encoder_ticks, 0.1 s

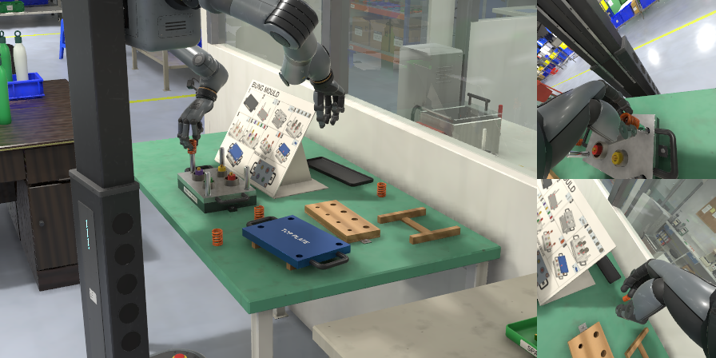R joints 18 80 -60 126 20 -36 57, 463 -221 252, 0 0 -100, 92 40 1, 24, tips 17 26 124, 25 67 124, 6 67 124, -13 40 66. L joints 33 58 -83 123 80 -66 -91, 228 133 143, 0 1 -100, 91 40 1, 20, tips 17 -27 124, 25 -63 124, 6 -63 126, -14 -43 56. Torso joints 925. Base. Camera -883 -1887 828, 54 78 -33, 82 -57 -1
2253,2955,1363,3484,2270,1639,2697,24,17,26,124,25,67,124,6,67,124,-13,40,66,2426,2713,1101,3452,2955,1299,1014,20,17,-27,124,25,-63,124,6,-63,126,-14,-43,56,925,0,0,2048

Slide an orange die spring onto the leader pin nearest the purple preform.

2253,2954,1363,3483,2270,1639,2696,24,17,26,123,26,68,124,6,67,124,-13,40,67,2424,2706,1099,3441,2953,1301,1009,5,18,-44,119,24,-56,122,6,-53,122,-13,-42,57,925,0,0,2048
